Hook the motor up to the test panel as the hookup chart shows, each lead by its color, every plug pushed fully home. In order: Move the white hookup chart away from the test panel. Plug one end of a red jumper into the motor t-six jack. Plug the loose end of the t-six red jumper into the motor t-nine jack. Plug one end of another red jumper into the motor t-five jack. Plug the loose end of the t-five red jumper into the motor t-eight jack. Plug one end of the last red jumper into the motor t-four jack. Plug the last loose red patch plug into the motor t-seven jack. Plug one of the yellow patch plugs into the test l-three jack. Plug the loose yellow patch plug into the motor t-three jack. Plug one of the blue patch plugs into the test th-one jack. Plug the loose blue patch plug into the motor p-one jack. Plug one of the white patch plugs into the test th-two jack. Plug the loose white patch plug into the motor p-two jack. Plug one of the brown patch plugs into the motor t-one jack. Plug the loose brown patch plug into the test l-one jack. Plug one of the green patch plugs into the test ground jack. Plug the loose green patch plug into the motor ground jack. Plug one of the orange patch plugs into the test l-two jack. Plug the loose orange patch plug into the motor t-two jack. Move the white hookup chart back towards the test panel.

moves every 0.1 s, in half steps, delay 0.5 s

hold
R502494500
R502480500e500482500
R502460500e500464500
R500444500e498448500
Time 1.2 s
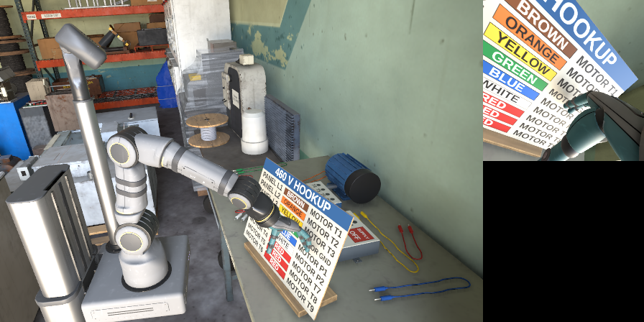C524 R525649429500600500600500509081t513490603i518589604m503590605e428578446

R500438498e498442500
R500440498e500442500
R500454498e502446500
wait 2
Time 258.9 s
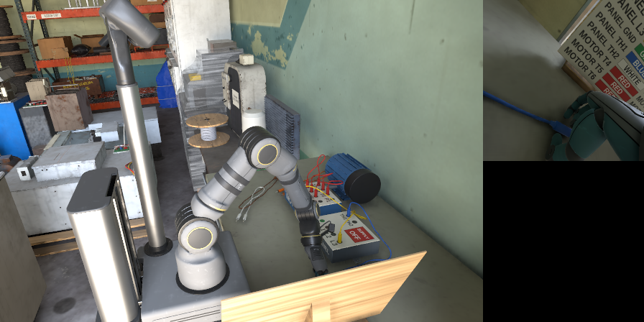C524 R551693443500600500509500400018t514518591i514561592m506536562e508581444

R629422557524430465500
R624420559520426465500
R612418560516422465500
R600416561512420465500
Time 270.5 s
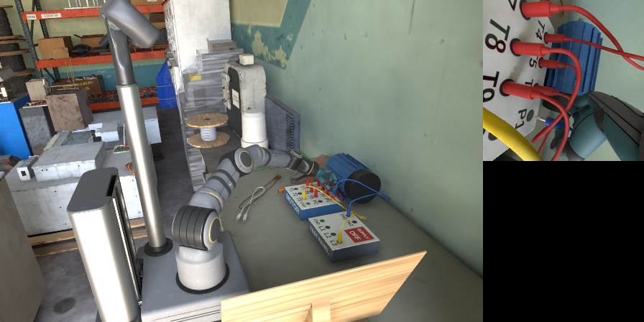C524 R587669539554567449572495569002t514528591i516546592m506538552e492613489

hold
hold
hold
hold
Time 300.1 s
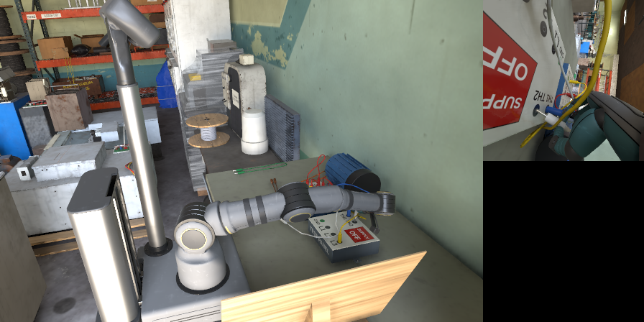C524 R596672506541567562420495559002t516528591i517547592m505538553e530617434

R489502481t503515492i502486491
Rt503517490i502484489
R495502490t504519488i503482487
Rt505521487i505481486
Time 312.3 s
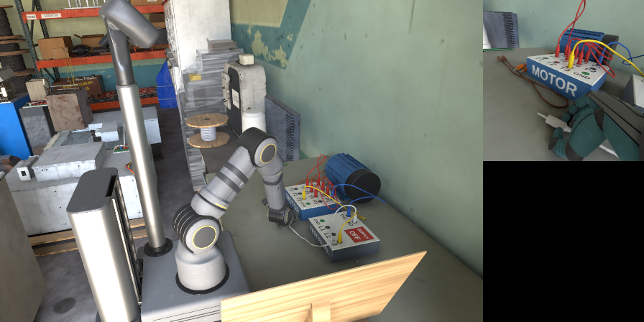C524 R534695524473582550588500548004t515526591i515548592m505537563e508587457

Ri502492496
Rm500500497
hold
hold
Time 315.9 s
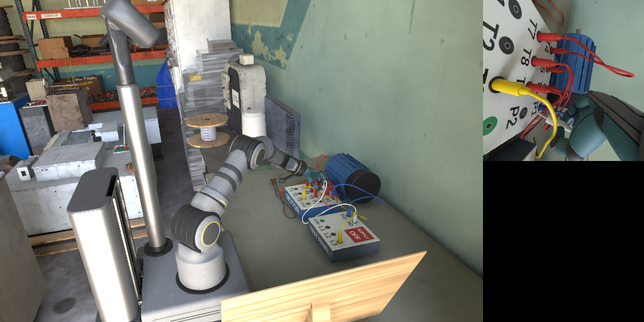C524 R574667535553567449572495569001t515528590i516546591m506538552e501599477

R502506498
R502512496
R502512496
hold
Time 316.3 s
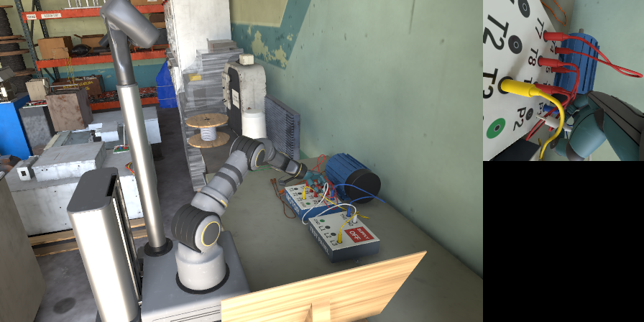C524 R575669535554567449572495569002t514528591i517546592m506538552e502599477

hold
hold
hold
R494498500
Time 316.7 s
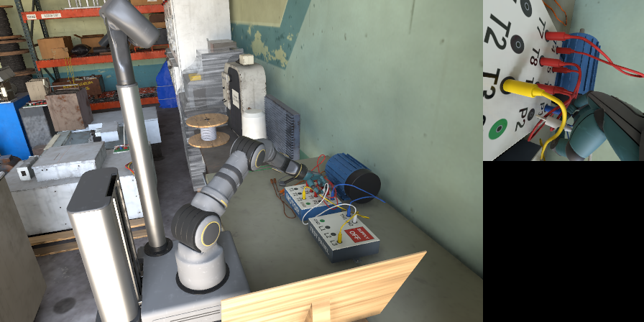C524 R575670535553567449572495569002t514528591i517546592m506538552e502600477

R486496501
R476496503
R472496504
R478502503
R488506501
R504506498
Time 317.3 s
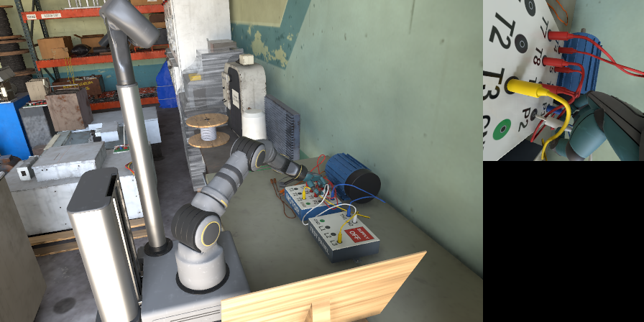C524 R574670535554567449572495569002t514528591i517546592m506538552e502600477

R518504495
R528502494
R532500492
R530498492
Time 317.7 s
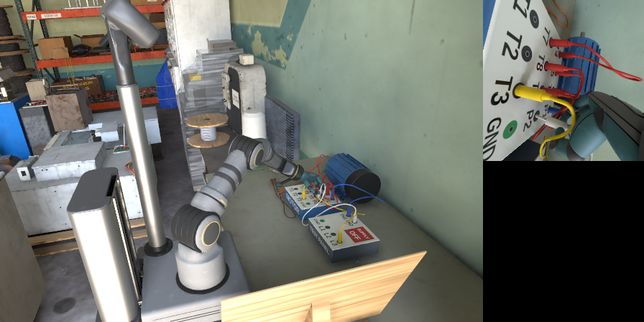C524 R571670535554567449572495569002t514528591i517546592m506538552e500599478

R524494495
R510490497
R498488498
R492492500
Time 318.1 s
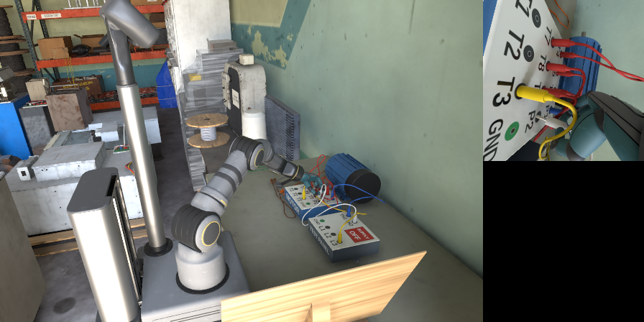C524 R573671535553567449572495569002t514528591i517546592m506538552e502600478

R492500500
hold
R498504498
hold
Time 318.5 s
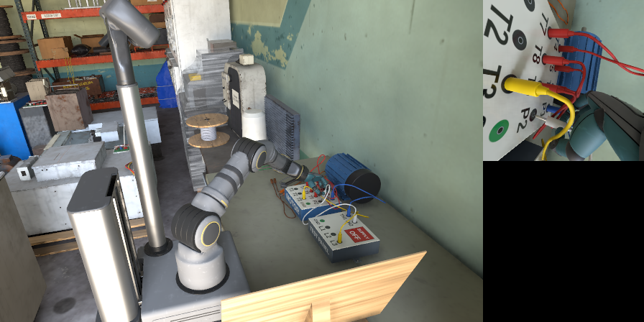C524 R576670535553567449572495569002t514528591i517546592m506538552e502600477

hold
hold
R500500498
R500504498
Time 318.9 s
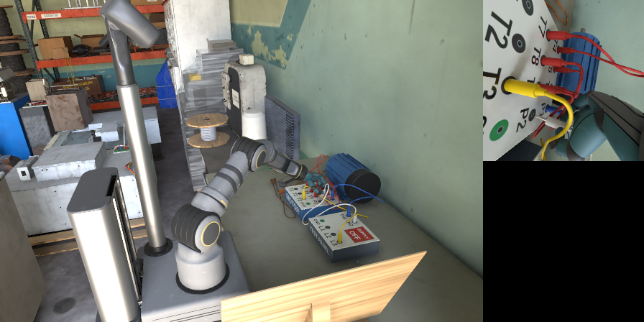C524 R575670535554567449572495569002t514528591i517546592m506538552e502600477

R500506500
R502506500
R502506500
R500506498
R496508500
R490508503
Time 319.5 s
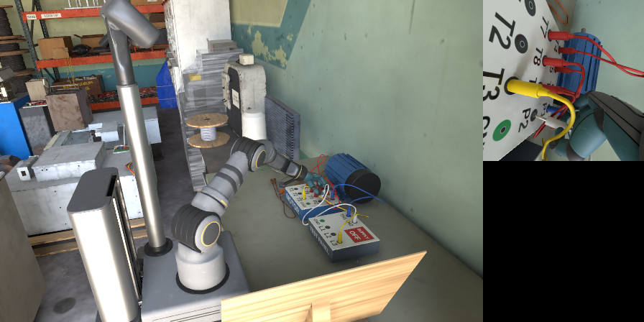C524 R575671535554567449572495569002t514528591i517546592m506538552e502600477

R484506505
R482506505t502513493i501488492m500500501
R484506505t503515492i502486491
Rt503518490i502484489
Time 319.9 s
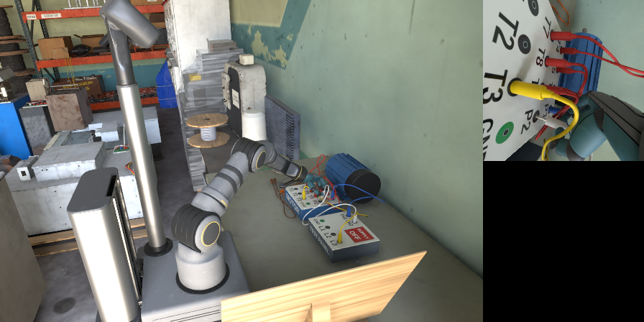C524 R575672535554567449572495569002t514528591i517546592m506538552e502601478

Rt504520489i503482487
Rt504521487i504480485
Rt505523485i505479483
hold
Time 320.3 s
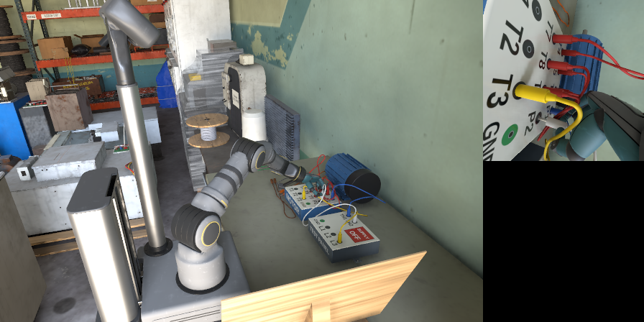C524 R573672536554567449572495569002t513528590i517547592m506538552e502601478

hold
hold
R496506500
R496510500
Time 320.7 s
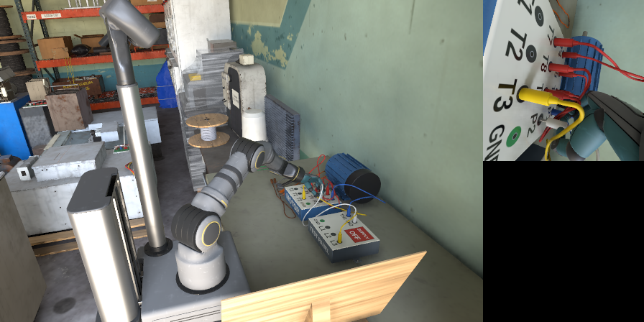C524 R573673536554567449572495569001t513529590i516547592m506538552e501601478

R496516500
R496524498
R496528498
R496530498
R496534498
R496536498
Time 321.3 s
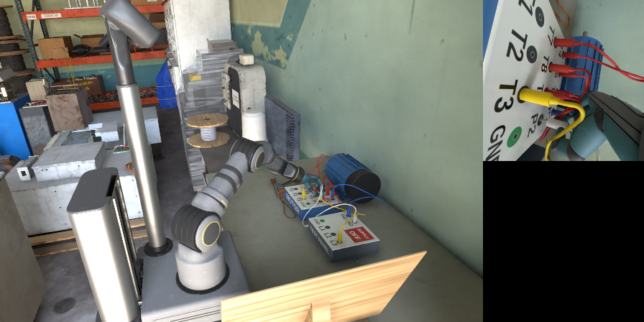C524 R572673536554567449572494569001t513529590i515547592m506538552e501602479

R496534498
R496530498
hold
R498520500
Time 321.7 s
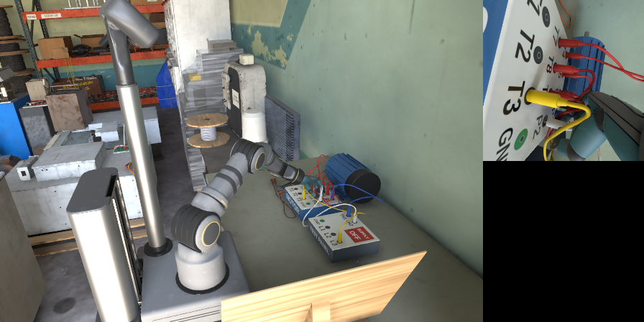C524 R572675536554567449572494569001t512529590i515547592m506538552e502603479

R498512500
R498510500
hold
R498510500
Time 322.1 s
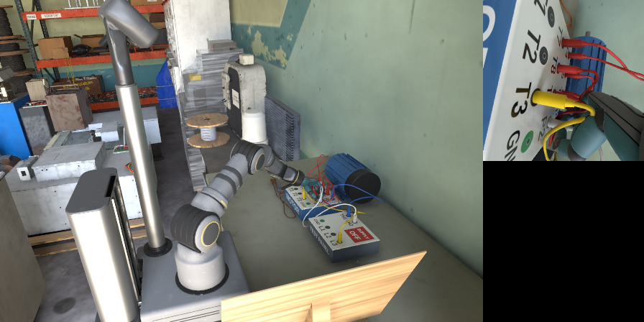C524 R572676536554568450572493569001t511529590i515547592m506538552e502604479

hold
hold
R498506500t506520490i504480487m500499501
R498502500t504504506i500496504m500499504
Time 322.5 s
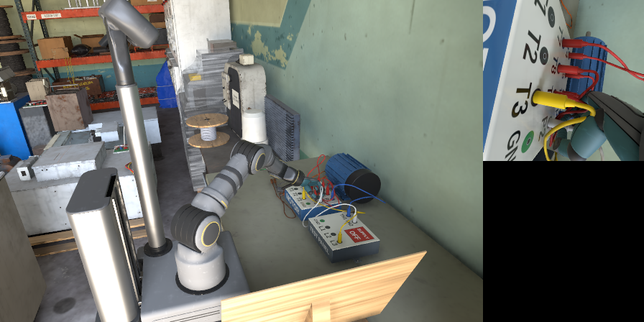C524 R572676536554568449572494569001t511529590i515547592m506538552e502603479

R498500500t502482513i497523512m500499506
Rt500472512i497532511m500498507
R502502498498500498500t501469507i499535505m500499506
Rt500471501i500527499m500500504
R496500502t501479498i501510499m499501504
R492496506
R483482515i500496500
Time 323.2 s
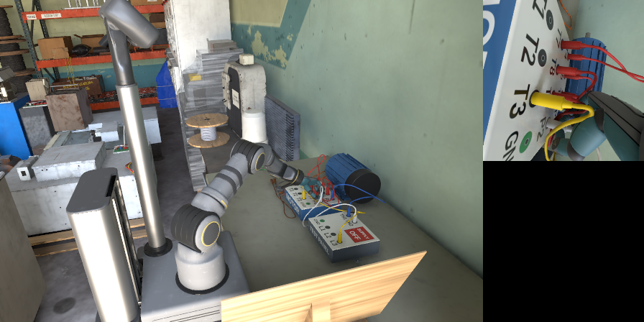C524 R572676536553568449572495569011t513523599i513557602m506537557e502603479

R475464521t501500499i500497500m500501502
R468442528502502504500t501503501i500497501
R464428528506506508500t501506501i500497501
R465418518517512515500t500507502
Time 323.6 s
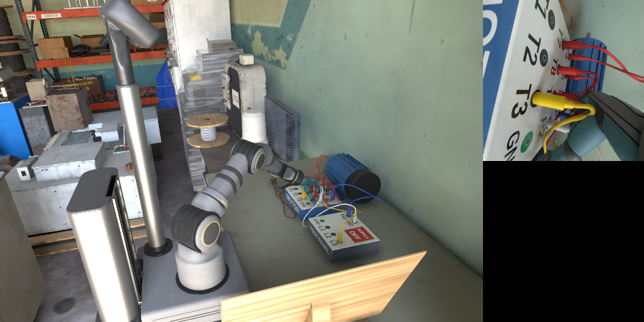C524 R572676536554567449572494569060t513489603i513587603m505536561e501603479

R466418504527518524500t499508501m500500499
R467424486540524534500t499506501i500499500
R464432474550530541500m500499499
R458442462559534545500t500502500
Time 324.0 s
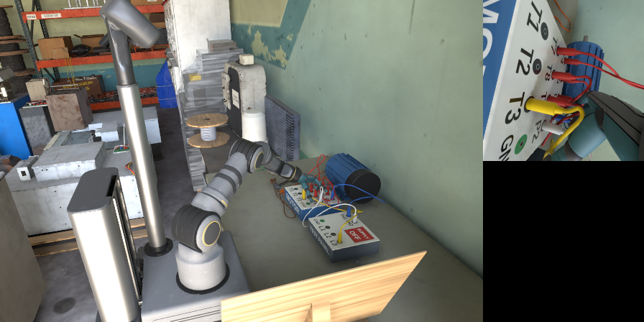C524 R569671539553568449572495569060t513488602i513583604m505537564e500601479

R453452453565536544500
R447460447568536542500
R443466441570538540500e459414404
R440470439572538536500
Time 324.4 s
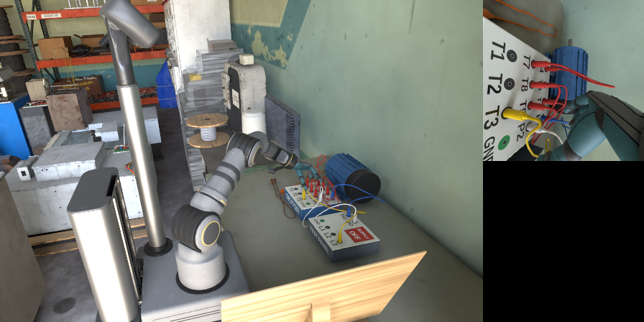C524 R563660541540580456579495561050t513496603i513581604m505537563e499592473

R438472439574538534500
R443470441576540528500
R447468443578540526500
R455464452573538520500
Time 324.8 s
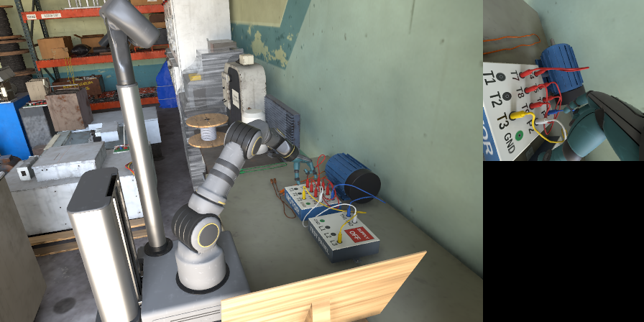C524 R555653535514597481589496545048t513498603i513581604m505536563e497580460

R466464462567534516500
R478466473555526511500
R487472483540520508500
hold
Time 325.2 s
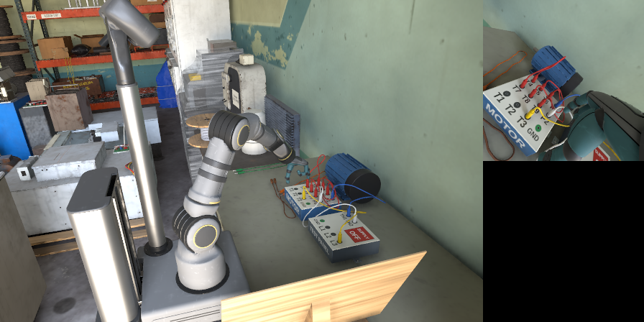C524 R545649528498598518597497525048t513498603i513581604m505536563e486569447

R498490496512506503500
hold
hold
R502500498
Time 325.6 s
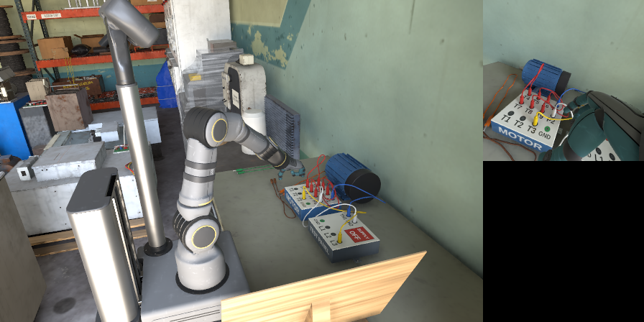C524 R540643524497586551600499507048t513498603i513581604m505536563e475565440

hold
hold
hold
hold
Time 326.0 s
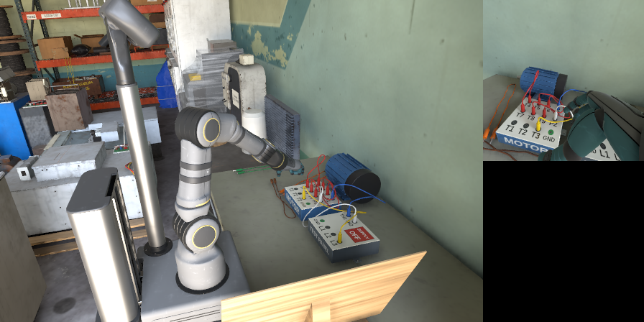C524 R539641523498582557600500504048t513498603i513581604m505536563e473565439

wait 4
B500502500
B500510500
R502500500 B500522500
B500535500
B500545500
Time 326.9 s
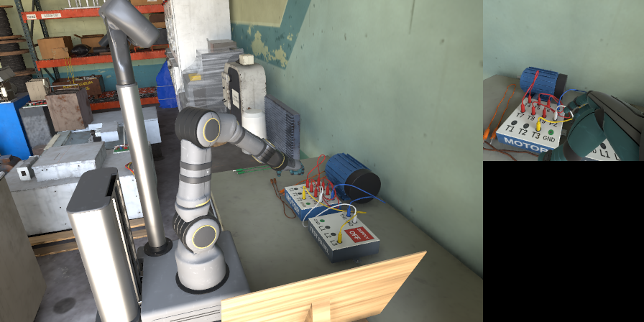C524 R539641523498582557600500504048t513498603i513581604m505536563e473565439

B499554500
B499561500
B500567499
B500570499
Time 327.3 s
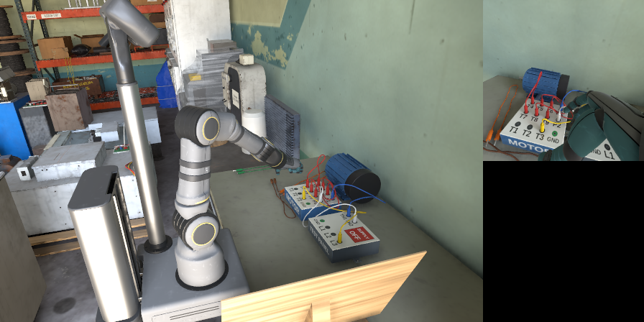C524 R538641530498582557600500504048t513498603i513581604m505536563e472565447

B500571500
B499570500
B499566500
B499560500
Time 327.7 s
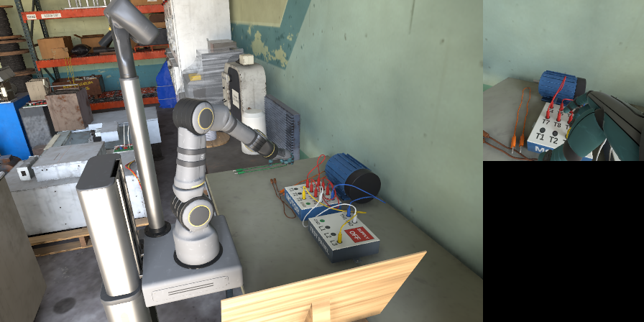C524 R532641554498582557600500504048t513498603i513581604m505536563e466565470

B500552500
B500543499
B500532499
B500520500
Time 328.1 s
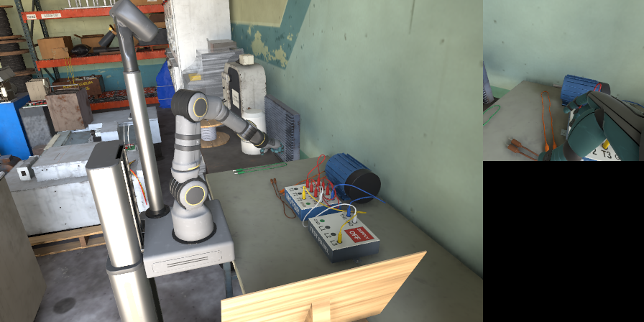C524 R525642582498582557600500503048t513498603i513581604m505536563e460565497

hold
hold
hold
hold
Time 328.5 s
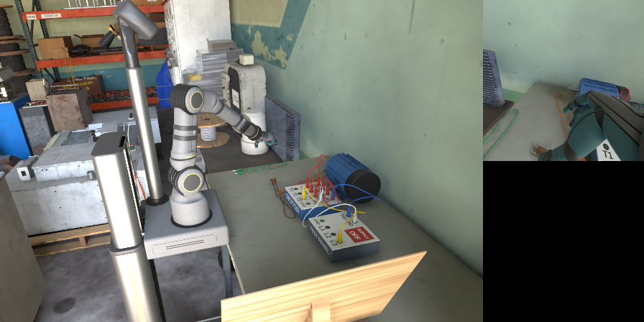C524 R521642599498582557600500503048t513498603i513581604m505536563e455565515

hold
hold
hold
R502514498
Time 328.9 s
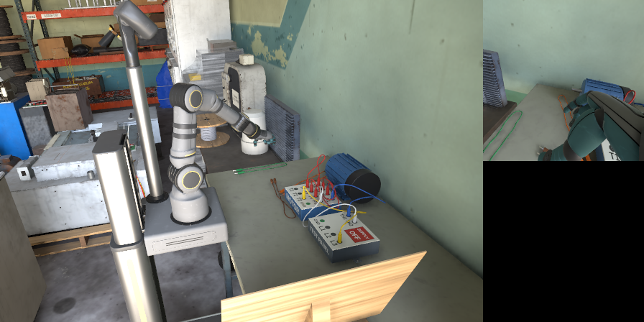C524 R521641601498582557600500503048t513498603i513581604m505536563e455565517

R500530500
R500558500500498500500
R500578502
R500604502500496500500
R498626504500496500500
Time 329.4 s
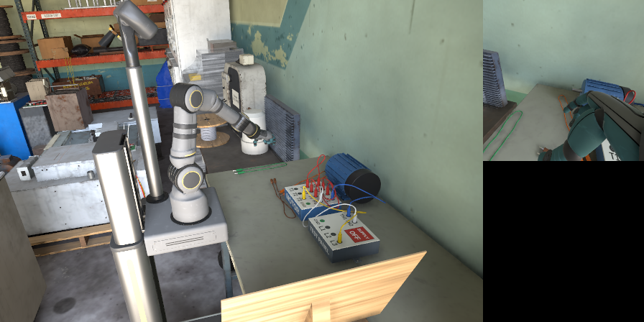C524 R521642601498582557600500503048t513498603i513581604m505536563e455565517

R498638504502494500500
R496636506
R496620506
R496598504
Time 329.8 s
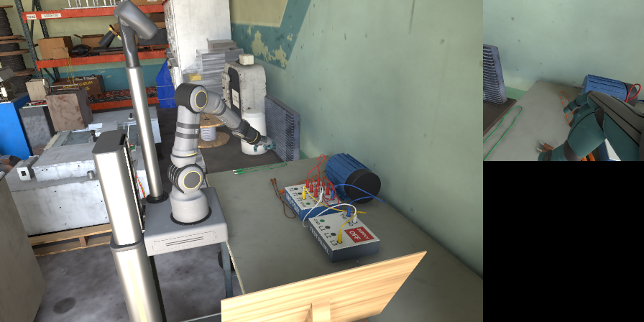C524 R521652601498582557600500504048t513498603i513581604m505536563e461566521

R498574502502498500500
R498550500
R500532498
hold
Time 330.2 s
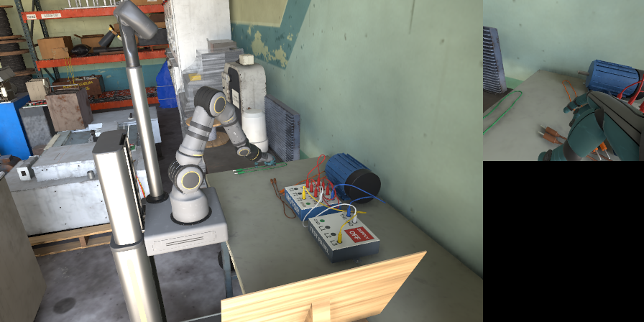C524 R521672602496582557600500506048t513498603i513581604m505536563e477574527

hold
hold
hold
R502500500t500502499i500497497
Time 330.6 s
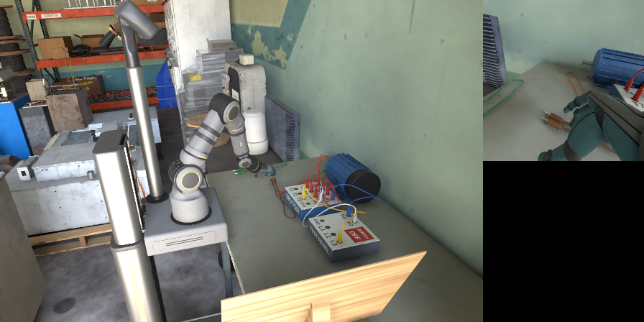C524 R520682602496582557600500507048t513498603i513581604m505536563e484580530

R504502500500502500500t500506494i500491490
R508504502500504500500t500512487i500488487
R510506501500506500500t500511489i500490490
R512506503500508500500t500510492i500491495
R512506503500508500500t500509497i500495499
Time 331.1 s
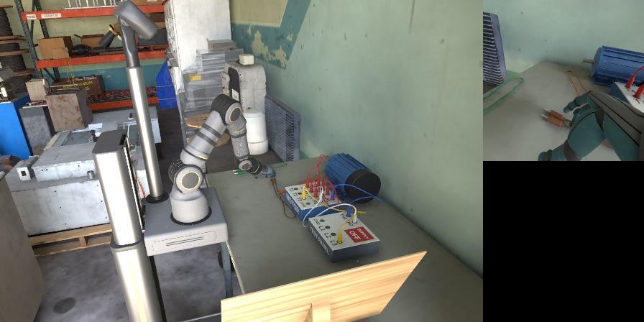C524 R520683602496582557600500507047t513498603i513580604m505536563e485580531

R514506503500510500500t501505499i501495500
R514508501500508500500t501504500
R514508501500508500500
R512508503500508500500i500499500
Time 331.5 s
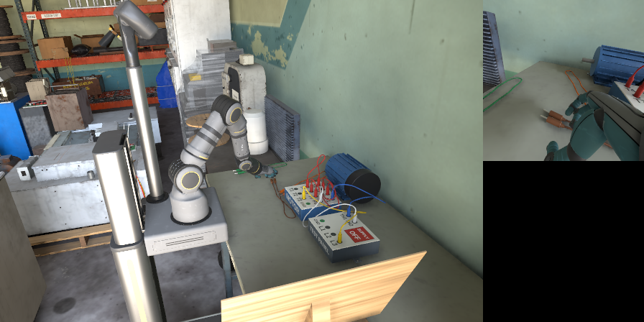C524 R522684603497582557600500505028t513511592i513566592m505536563e486581532

R512508503500508500500t500501500
R512508503500508500500t499500499i500496499m500500499
R514508503500510500500t500501500i500499500
R514506503500510500500
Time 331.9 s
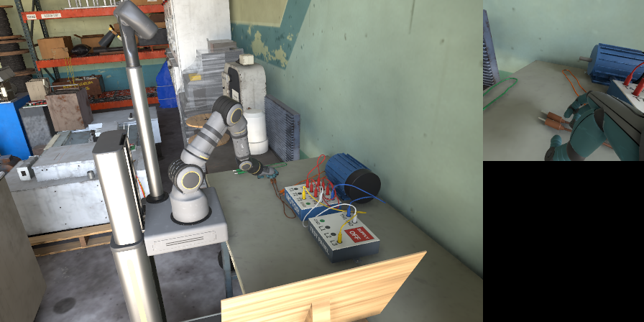C524 R524685603500582557600500500020t514517591i514561592m505536563e486583533

R512506503500510500500i500502500
R512506503500508500500
R514508503500508500500
R512508503500508500500
